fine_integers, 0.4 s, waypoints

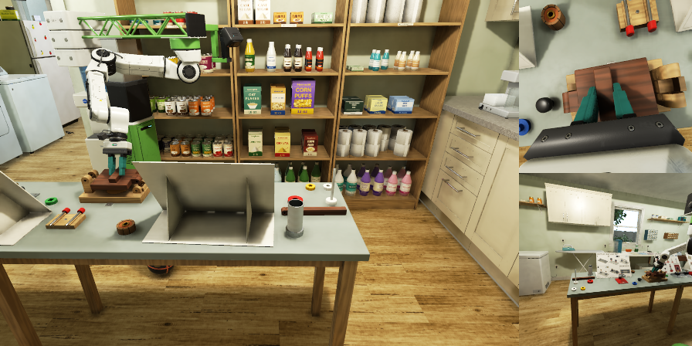R 318 -532 106, 17 -44 -88, -93 -36 0, 30. Base. Camera 1252 -1297 601, -35 83 -43, 92 38 -1
31780,-53225,10617,23172,-15814,5756,2967,0,0,0

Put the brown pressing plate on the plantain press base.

31825,-53419,9312,22841,-15606,6325,0,-16,-16,3
